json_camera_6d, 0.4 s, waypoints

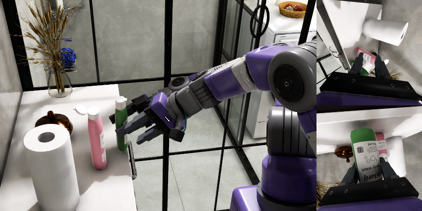R -124 60 1138, -88 47 -8, 35 53 -77, 60. L -56 68 945, -76 47 46, -64 -69 -35, 35. Camera 791, 0 -83 -56
{"right": {"position": [-0.124, 0.060, 1.138], "rotation": [0.316, 0.708, 0.631, 0.354, 0.529, -0.771], "gripper": 0.060}, "left": {"position": [-0.056, 0.068, 0.945], "rotation": [-0.150, 0.555, -0.818, -0.636, -0.688, -0.350], "gripper": 0.035}}

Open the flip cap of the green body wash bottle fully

{"right": {"position": [-0.113, 0.123, 1.044], "rotation": [0.333, 0.730, 0.596, 0.244, 0.544, -0.803], "gripper": 0.050}, "left": {"position": [-0.057, 0.068, 0.946], "rotation": [-0.150, 0.555, -0.818, -0.635, -0.688, -0.351], "gripper": 0.035}}
